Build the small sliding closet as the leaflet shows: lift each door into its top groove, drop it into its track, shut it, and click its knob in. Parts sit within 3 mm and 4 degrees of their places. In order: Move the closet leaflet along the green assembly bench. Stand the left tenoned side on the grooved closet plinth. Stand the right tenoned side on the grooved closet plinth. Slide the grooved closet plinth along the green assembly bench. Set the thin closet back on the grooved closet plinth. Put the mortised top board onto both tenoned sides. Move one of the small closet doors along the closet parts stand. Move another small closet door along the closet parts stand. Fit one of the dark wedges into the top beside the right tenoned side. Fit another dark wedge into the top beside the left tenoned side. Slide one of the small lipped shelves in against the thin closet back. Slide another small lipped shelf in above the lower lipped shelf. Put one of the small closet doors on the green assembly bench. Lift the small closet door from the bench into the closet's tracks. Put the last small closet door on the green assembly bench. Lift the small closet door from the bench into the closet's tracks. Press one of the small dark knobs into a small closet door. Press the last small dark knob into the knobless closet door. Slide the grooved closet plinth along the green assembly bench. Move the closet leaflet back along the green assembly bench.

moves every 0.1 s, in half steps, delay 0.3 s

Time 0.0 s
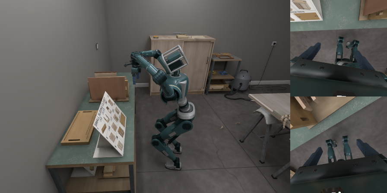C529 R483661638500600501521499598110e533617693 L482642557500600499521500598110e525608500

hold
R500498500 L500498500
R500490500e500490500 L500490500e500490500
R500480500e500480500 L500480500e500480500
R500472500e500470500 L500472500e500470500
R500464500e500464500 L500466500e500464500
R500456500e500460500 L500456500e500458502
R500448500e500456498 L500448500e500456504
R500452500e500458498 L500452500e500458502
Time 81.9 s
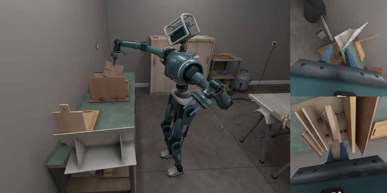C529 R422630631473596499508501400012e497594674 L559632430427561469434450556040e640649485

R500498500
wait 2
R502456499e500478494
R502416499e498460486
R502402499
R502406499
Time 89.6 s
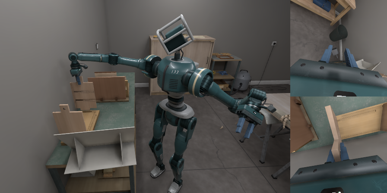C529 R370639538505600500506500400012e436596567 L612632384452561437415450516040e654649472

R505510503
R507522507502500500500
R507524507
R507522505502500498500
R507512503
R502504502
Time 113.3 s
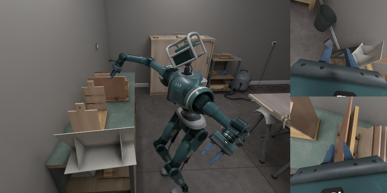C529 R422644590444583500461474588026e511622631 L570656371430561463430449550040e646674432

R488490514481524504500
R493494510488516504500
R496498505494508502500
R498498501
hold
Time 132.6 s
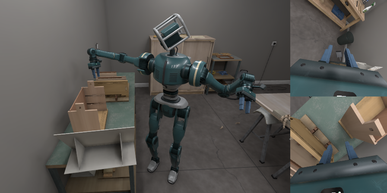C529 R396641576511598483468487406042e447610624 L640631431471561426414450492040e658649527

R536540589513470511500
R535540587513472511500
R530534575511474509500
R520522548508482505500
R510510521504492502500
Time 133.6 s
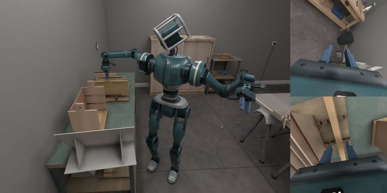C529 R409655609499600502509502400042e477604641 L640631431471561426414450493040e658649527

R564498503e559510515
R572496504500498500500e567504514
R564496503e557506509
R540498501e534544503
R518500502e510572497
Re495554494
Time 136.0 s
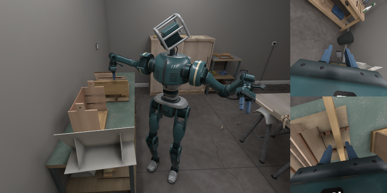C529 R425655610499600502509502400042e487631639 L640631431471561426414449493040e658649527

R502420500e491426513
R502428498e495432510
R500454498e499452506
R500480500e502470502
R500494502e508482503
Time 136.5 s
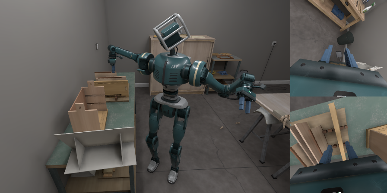C529 R426637610499600502509502400042e485616642 L640631431471561426414449492040e658649527

R500498502e510484503
R500500500e508488503
hold
hold
hold
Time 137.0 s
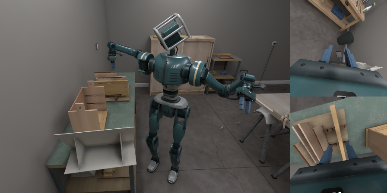C529 R426633610499600502509502400042e486607643 L640631431471561426414450492040e658649527

R480532494498502500500e498484500
R461564491496502498500e488486499
R455574492496502498500
R450572494496502498500
R446558497500500498500
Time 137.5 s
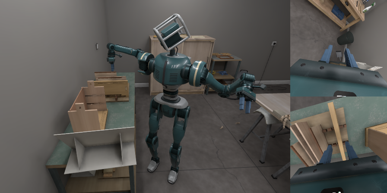C529 R423637609500600501508501400042e486605643 L640631431471561426414449492040e658649527

R446544501504498498500
R462528501504498500500
R484510501502498500500
R496502502
hold
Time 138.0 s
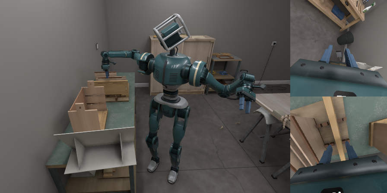C529 R409654608503600501508500400042e476606641 L640631431471561426414449493040e658649527

hold
R502522500
R502546502502498502500e504514500
R502562502e504518500
R500568500500500500500e502514500
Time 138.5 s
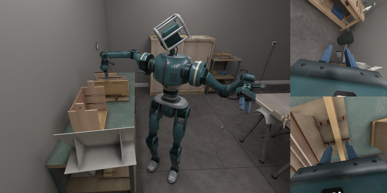C529 R408656608503600501509501400042e474606640 L640631431471561426414449492040e658649527

R500568500e502514500
R500562500e496516498
R502548500
R502532502
R500516500
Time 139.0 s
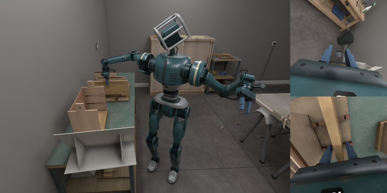C529 R408672608503600502510501400042e474609640 L640631431471561426414450493040e658649527

hold
R500500500
R500500500500500500460
R500500500500500500460
R500500500500500500460
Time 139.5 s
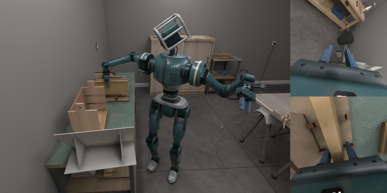C529 R408679608502600502510501400042e474611640 L640631431471561426414449492040e658649527

hold
hold
hold
hold
hold
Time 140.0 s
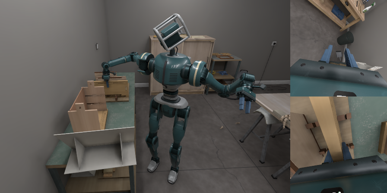C529 R409679608502600501509501400022e474611640 L640631431471561426414450492040e658649527

R500480502
R500458502
R500430500e504486502
R502412498e504484502
R502432500
R500468500
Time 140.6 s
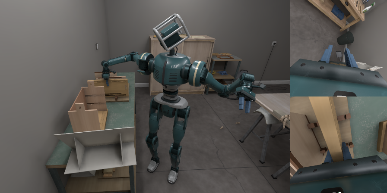C529 R408674609503600501509501400022e474610640 L639631431471561426414450493040e658649527

R500488498
R500492498
hold
hold
hold
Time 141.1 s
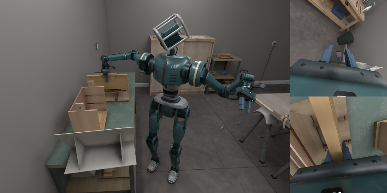C529 R408663609502600502510501400022e475608640 L639631431471561426414450493040e658649527

hold
R502492498
R504492498
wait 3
R522484460504512494500 L466504495503510512508
R545474422509522489500e471492489 L429508490504522524500
R555470402511524485500e459490486 L417508485504526528500
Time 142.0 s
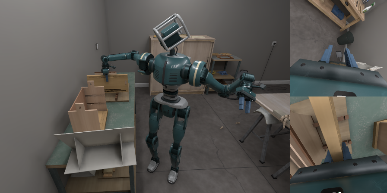C529 R409663608502600502510501400022e475608640 L640631431471561426414450493040e658649527

R552470406511524487500e452474478 L419506487504524526500
R554472408511524487500e444470473 L420506493506524527500
R554470408511524485500e439466467 L420506493506526529500
R552472406511524485500e433474460 L422506493506526529500
R554472404511524485500 L424506495504524528500
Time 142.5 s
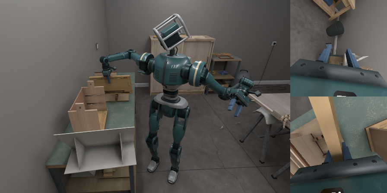C529 R420658588513599509488511401022e467604637 L620633429445554436427432506048e657651521

R554470406511524487500 L428506498504524528500
R554470406513524487500 L430506502506524529500
R554470406513524485500 L433504504506524529500
R554472406511522485500 L435506504504524526500
R554470406511522487500 L437506509504524528500
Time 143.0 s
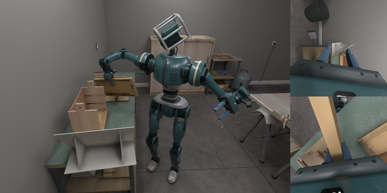C529 R436651560529594516464527411022e445600622 L596635428417536457454413518048e654657512

R554470406513522487500 L439506511506524529500
R554470406513522485500 L441506511506524529500
R552470408513520487500 L441508511504524526500
R552468408513520487500e464508403 L441508511504524528500e481518488
R552468406511522487500e472500403 L439508511506522529500e460528478
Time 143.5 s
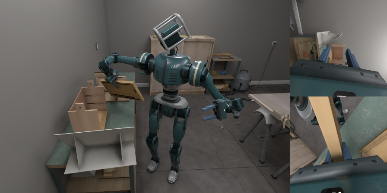C529 R449645537542589519449540424022e431604604 L580636430404515477480404521048e648663507

R552468406511522487500e480498404 L439510511506522527500
R552470406513522485500 L437510511506522529500
R552468406511522485500 L437512509504522528500
R554468404511522487500 L435512508504524528500
R552466406511522487500 L435512508506522529500
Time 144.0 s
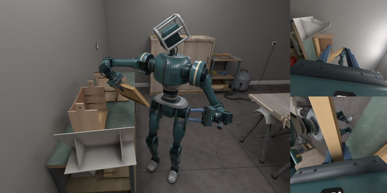C529 R463638512554582520439554442022e422606577 L562638432401488499511402517048e637671501

R550468406511524487500 L435514506506520529500
R550468406511524485500 L433514508504522528500
R552468404511524485500 L435514508504522528500
R552466404511524485500 L437514507506520529500
R550464404509526485500 L443512505504518524500
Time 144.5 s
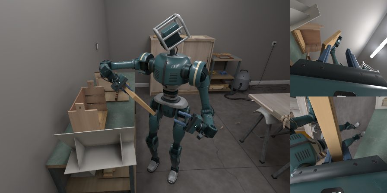C529 R478632486566574516434566465022e423606551 L544642435410460519542409507048e619678495

R548466406509526487500 L465508505503512514500
R548466408509524487500 L486504503501506506500
R550466410509524485500e540490433
R543468417507522487500e539488445
R527478446505514490500e527488466
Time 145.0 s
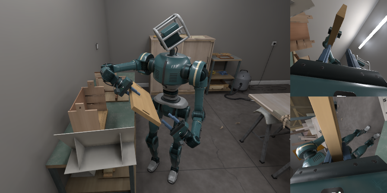C529 R492625460575566507435575489022e431605529 L530645436425442530560420496048e600680489

R510486477501506494500e511494487
R501488492
hold
R500492500498500496500
R500492502499500494500
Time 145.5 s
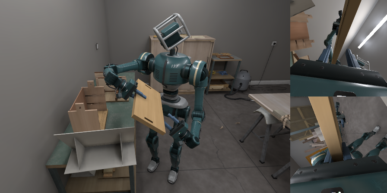C529 R500621445579561500439579502022e439603517 L530645436425441531560420496048e599680488

hold
hold
hold
hold
hold
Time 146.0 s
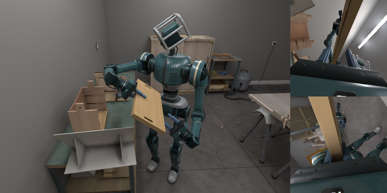C529 R500620445580560500440580502022e439603517 L530645436425441531560420496048e599680488

R500492502
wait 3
E508500
E529500
E560500
E593500
E619500
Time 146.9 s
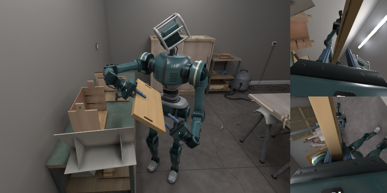C529 R500620445580560500440580502022e439603517 L530645436425441531560420496048e599680488

E635500
R499494502500500496500 E638500
E626500
E603500
E570500
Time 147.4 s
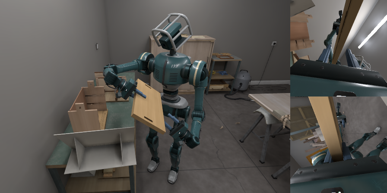C529 R500620445580560500440580502022e439603517 L530645436425441531560420496048e599680488

R501494502
hold
hold
hold
hold
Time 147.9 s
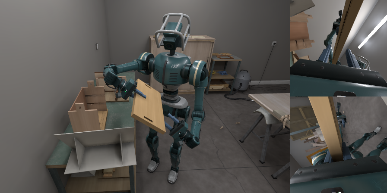C529 R500620445580559500441580502022e439603517 L530645436425441531560420496048e599680488

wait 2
L496482500498498496500
L487464500497498495500
L467456509
L451458519
L447460523
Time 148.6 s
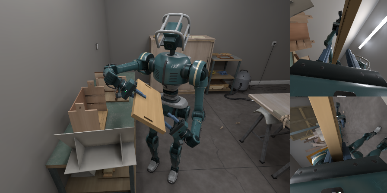C529 R500620445580559500441580502022e439603517 L529642436424443530559419497048e600680488

L450462521
L462470518
L475480512
L487490506
hold
